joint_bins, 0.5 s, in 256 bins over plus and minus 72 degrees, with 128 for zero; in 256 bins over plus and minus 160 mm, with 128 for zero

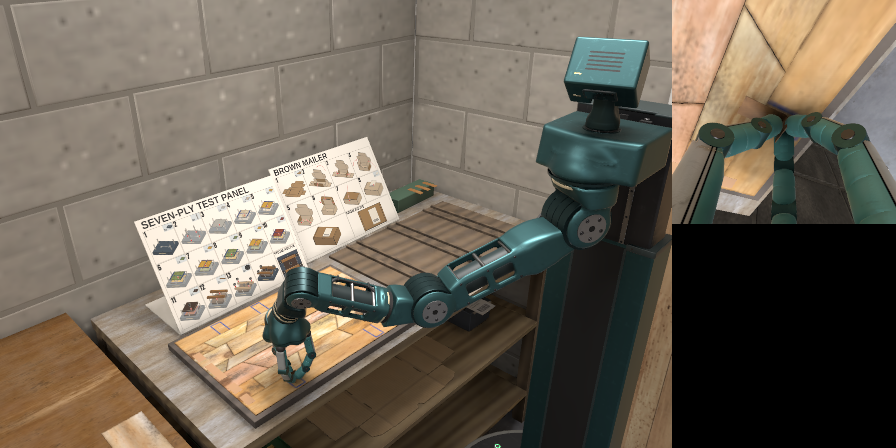R joints 30 59 54 -29 -93 -128, 568 -336 40, 0 9 -100, -2 100 9, 3, tips 0 -11 152, 9 5 151, -8 5 152. Torso joints 515. Base. Camera 1144 458 867, -60 -67 -44, -73 68 -3

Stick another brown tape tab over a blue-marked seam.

128 129 125 129 129 129 4 128 128 128 128 128 128 128 128 128 128 128 128 128
